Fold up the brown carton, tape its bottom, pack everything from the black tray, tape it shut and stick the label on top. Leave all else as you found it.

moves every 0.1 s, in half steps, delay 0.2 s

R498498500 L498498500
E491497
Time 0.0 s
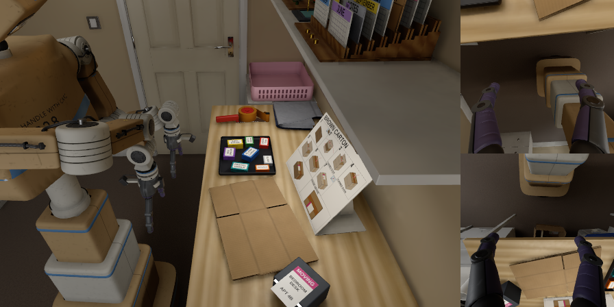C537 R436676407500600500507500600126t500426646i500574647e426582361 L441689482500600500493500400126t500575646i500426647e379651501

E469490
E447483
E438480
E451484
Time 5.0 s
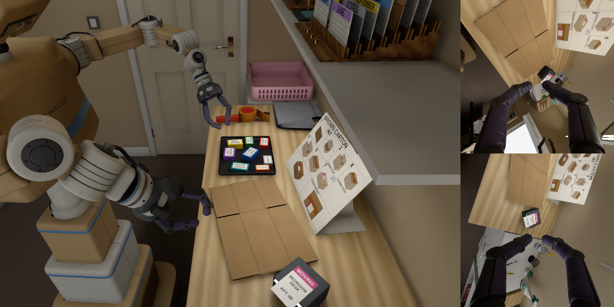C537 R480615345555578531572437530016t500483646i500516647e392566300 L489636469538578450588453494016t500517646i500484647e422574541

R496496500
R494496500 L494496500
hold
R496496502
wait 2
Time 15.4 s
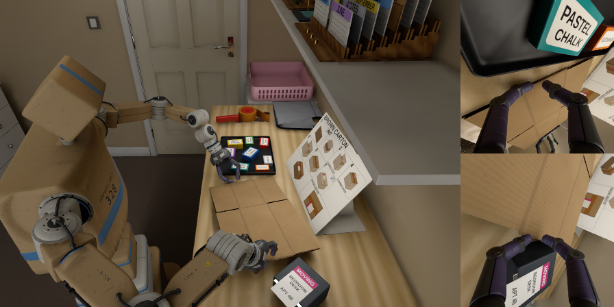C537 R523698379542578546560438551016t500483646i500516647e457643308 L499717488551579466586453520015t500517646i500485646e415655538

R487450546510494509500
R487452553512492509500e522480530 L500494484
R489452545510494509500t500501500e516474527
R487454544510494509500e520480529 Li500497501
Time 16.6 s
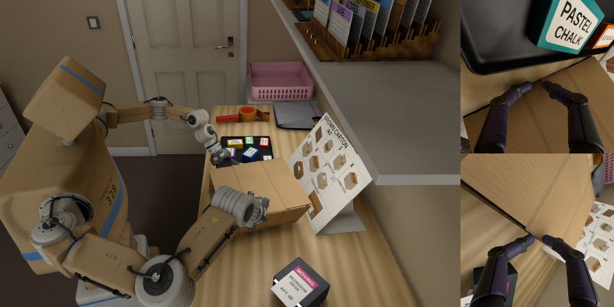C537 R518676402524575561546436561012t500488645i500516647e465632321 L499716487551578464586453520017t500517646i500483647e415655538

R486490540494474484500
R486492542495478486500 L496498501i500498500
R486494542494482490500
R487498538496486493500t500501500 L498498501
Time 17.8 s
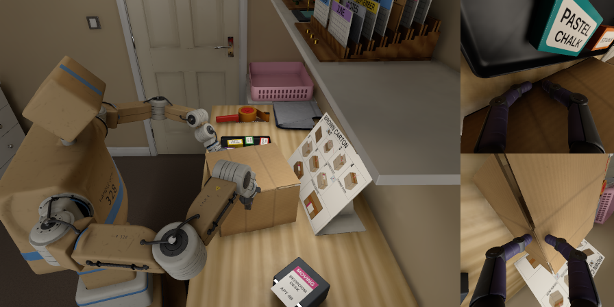C537 R512675422517577561516437576021t500484646i500521647e469629336 L499716488551578464586453520017t500517646i500483647e415655539

hold
L496494499t500506500i500494500
L489482504t500518500i500483500
L481466510t500521500i500479501
Rt500503499 L467440519i500485500
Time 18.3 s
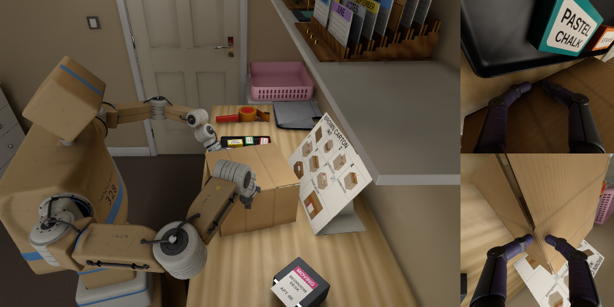C537 R512675422517577561516436575019t500485645i500521647e469629336 L498715488551578464586453520030t500524646i500477647e414655539

L453420532i500492500
R496506499 L447414549
R497506503 L450418564
R493508519495502503500 L451422577496498501500
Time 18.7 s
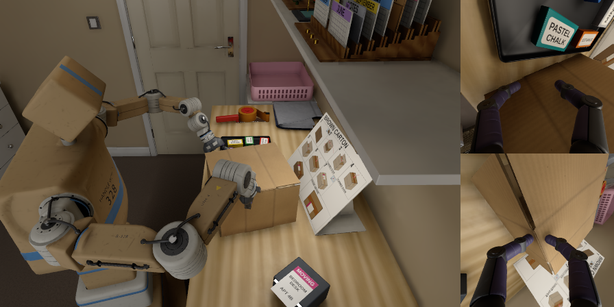C537 R512675422517577561516436575019t500485645i500521647e469629336 L489701495552578464586452520060t500539646i500463647e407648547

R489510536493502504500 L454430580491494502500
R486514552491504502500 L457442570476484505500
R484518560488506499500 L460450554459472509500
R484524560486506499500 L464458539444462511500
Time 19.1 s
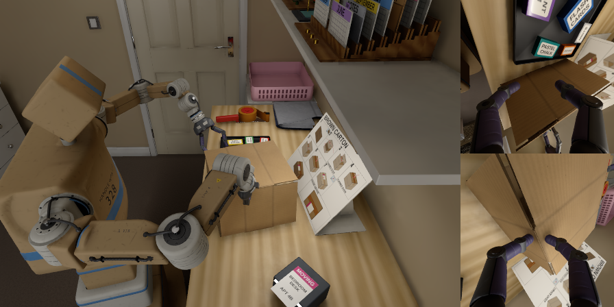C537 R511676430516579558518439577019t500486645i500521647e470628344 L480687510553575461584455529060t500539646i500462647e392642555

R482528559484506498500 L466464529435456513500
R483534554484506496500 L471474520430456516500
R486536550486506497500 L475478510430458518500
R489534536490506498500 L482484506427460522500
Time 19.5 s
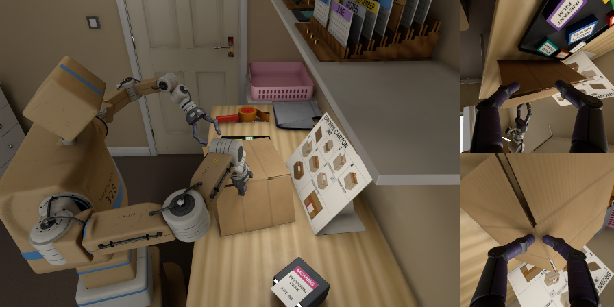C537 R507682443520585549520447583011t500488644i500515645e470626360 L473680517560561448572485567060t500539646i500462647e376643559

R492526525492506498500i500495499 L489488504426464526500
R495514511t500495501i500504502 L497492503426468526500
Rt500495502i500506503 L503496505426470527500e485504501
R498510501t500494502i500507504 L509498506439478522500
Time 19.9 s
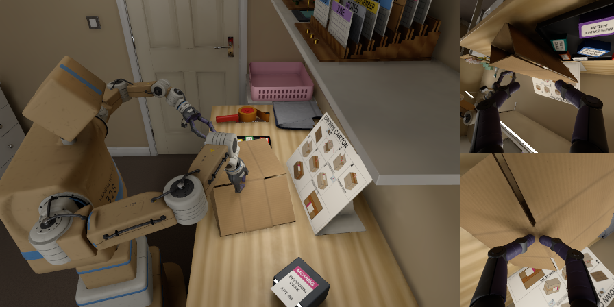C537 R506686449522587544522452585007t500488644i500511644e468627369 L471677518567542438550537579060t500539646i500462647e367644560

Rt500496502i500508504 L507498504469490511500
Rt500496502i500507504 L502500500
R499498498500500500500t500495502i500507503 L499496498502500499500
hold
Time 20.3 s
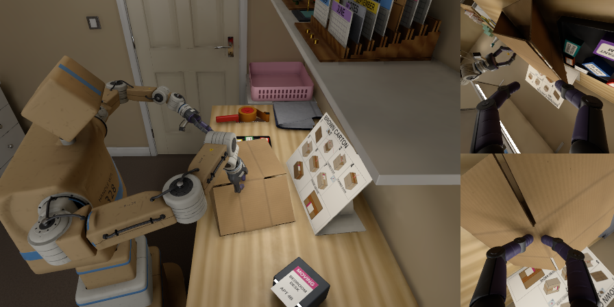C537 R506687449522587544522452585014t500486645i500517647e468627370 L473676519569531435537562569060t500539646i500462647e366645560

Rt500495502i500499500 L497496497
Ri500497499
Ri500496498
R499502498 L500496498495498503500
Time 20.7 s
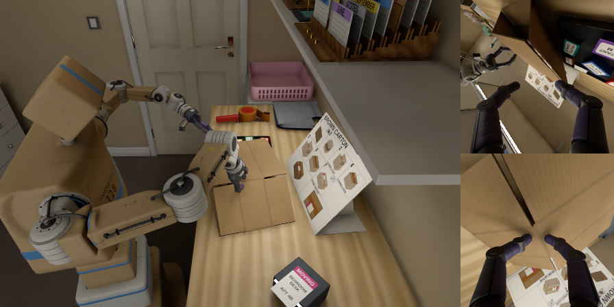C537 R506686449522587544522452585019t500483646i500519648e468627369 L473676520569532435537561570060t500539646i500462647e366645560

R497508497 L508496500473492510500
R497514497 L520496503450488519500
R496514499 L535498508434484525500
Rt500496502 L546498513427484530500
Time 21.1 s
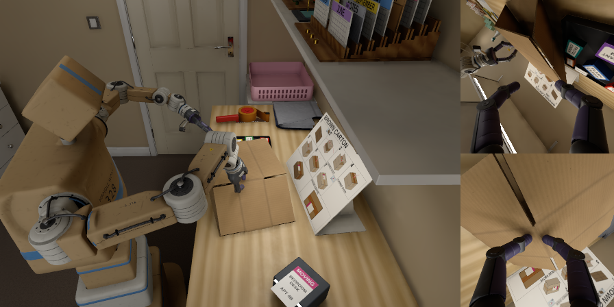C537 R506687448523587544522452585016t500484646i500517646e468627369 L475676520570525433529575559060t500539646i500462647e367647560

R499510498501500502500 L558500516425486529500
R500502490503498503500i500498500 L558502514434490527500
R504482468508496502500t500495502 L547502509452494521500
R510462443514496503500t500496502i500497500 L530500503470496513500
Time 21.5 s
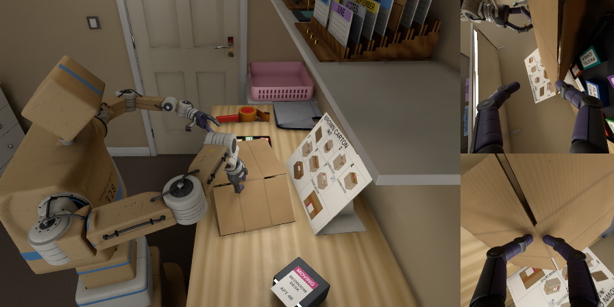C537 R506687448522587545521451585018t500483646i500518647e469628368 L486676523573505432506599514060t500539646i500462647e377658557

R515450421518496504500t500501499 L513494497486496505500
R516454409518494504500t500503499i500498500
R517462403516494502500
R519474402515494499500t500502499i500501500 L500502492
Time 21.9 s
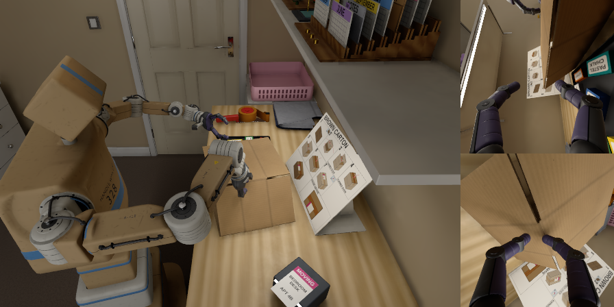C537 R509679434519582554520443580017t500482647i500515647e471628349 L491676524574500433500600500060t500539646i500462647e380661555

R522482400511498498500i500501500 L506512466
R522486398510504500500 L512522439
R523488396515514506500e473510415 L515526430500500500500
R524496401524520510500e468526412 L513526427
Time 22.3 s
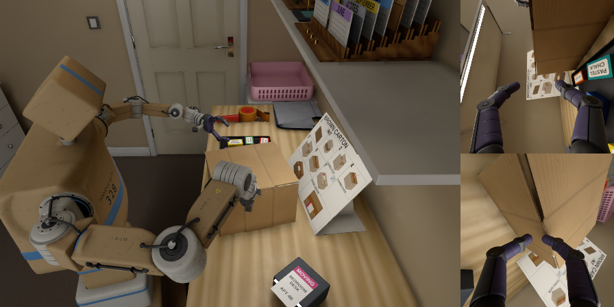C537 R514674414519577562519436574015t500484646i500516647e468631329 L492679518575500433500600501060t500539646i500462647e382664554

R522514417540512505500 L511524429
R519538428555504495500 L513528429
R519548437564500482500 L517522430
R516562442566500475500 L513526429
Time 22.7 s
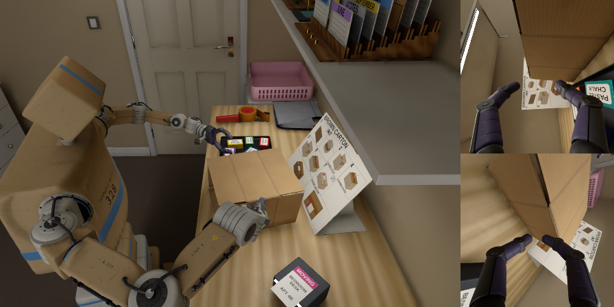C537 R519677397523558578526419553016t500484646i500516647e458642309 L496685503574500433500600501060t500539646i500462647e386669550

R514576452565504468500 L512526431
R509584461558510464500 L511524439e528520476
R504570474542512471500 L506512466
R501550486527510482500
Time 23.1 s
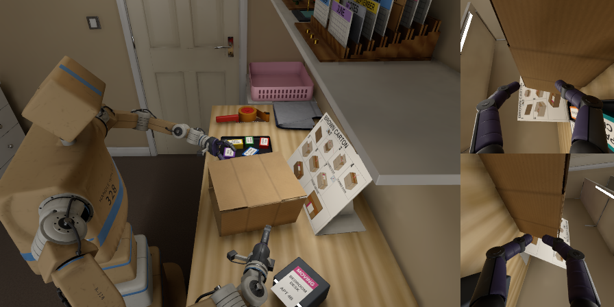C537 R523691386532514594508401512016t500484646i500516647e446663302 L499691489574500433500600501060t500539646i500462647e391675545

R499526496514506491500
hold
hold
L498498500
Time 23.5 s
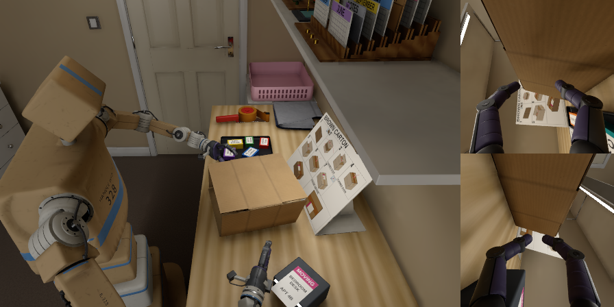C537 R523697384537500593500400500016t500484646i500516647e443672305 L499691487574500433500600501060t500539646i500462647e391675545

hold
Rt500497500i500503500
R495496503t500485500i500515500
Rt500478500i500522500
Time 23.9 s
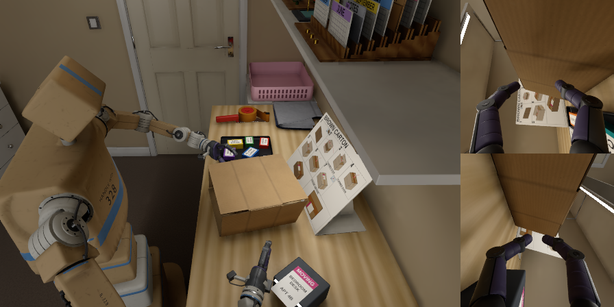C537 R523697384537500593500400500017t500483646i500516647e443672305 L499691487574500433500600501060t500539646i500462647e391675544

R495492505t500483500 L498496501
R494490509 L497498503
R493488511500502500500
R493488513 L497498503500502500500
